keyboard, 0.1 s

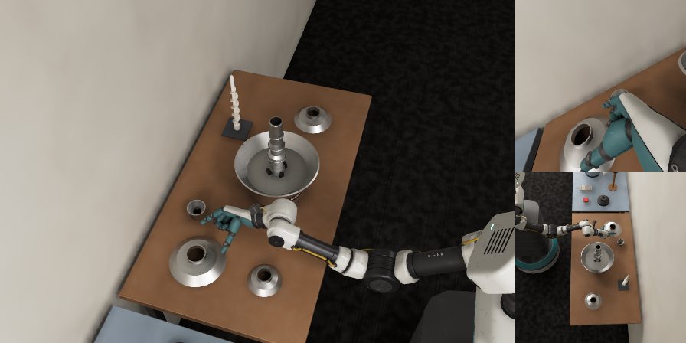R -183 1317 778, -71 53 -46, -55 0 84, 72, tips 15 -12 123, 15 106 124, 6 43 74, -10 39 68, -21 39 60. Base. Camera 1397, -3 79 61, 100 4 0

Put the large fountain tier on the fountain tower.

> a1 f1 s1 x5 thumb 0 5 2 index 0 -10 2 ring 0 1 -1
